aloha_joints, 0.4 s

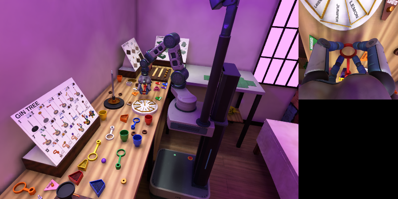R joints 63 -49 13 129 0 38 20, 426 -218 68, 0 0 -100, 83 -55 0, 44, tips 0 -31 156, 31 0 156, 0 32 156, -31 0 157. Torso joints 594. Base. Camera 90 1104 802, 18 -84 -51, -97 -24 4
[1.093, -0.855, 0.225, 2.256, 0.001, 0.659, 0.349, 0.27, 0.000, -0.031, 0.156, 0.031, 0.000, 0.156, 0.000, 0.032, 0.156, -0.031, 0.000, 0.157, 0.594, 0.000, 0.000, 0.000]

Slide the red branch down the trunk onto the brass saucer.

[0.930, -0.902, 0.046, 2.178, 0.007, 0.916, 0.574, 0.18, 0.000, -0.009, 0.146, -0.002, 0.000, 0.139, 0.000, -0.002, 0.139, 0.003, 0.000, 0.138, 0.593, 0.000, 0.000, 0.000]
